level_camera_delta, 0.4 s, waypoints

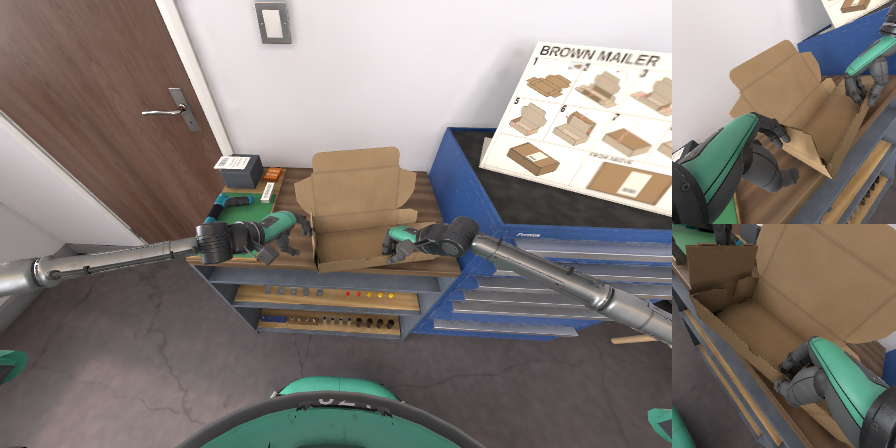R 145 532 332, -18 98 -10, -38 3 93, 0, tips 16 38 123, 21 52 125, 4 50 123, -12 46 120, -28 50 109. L -92 468 342, 34 93 14, -42 28 -86, 40, tips 15 -19 125, 24 -74 125, 6 -74 125, -10 -41 66, -21 -39 60. Base. Head 3 45. Camera 1350, 0 76 65, 100 0 0

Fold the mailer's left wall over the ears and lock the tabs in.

R501507500499500500500t500531484i497473484m500499499r500499499l500501500 L506507503521529499501t500500500i500499500m500500500r500500500l500500500
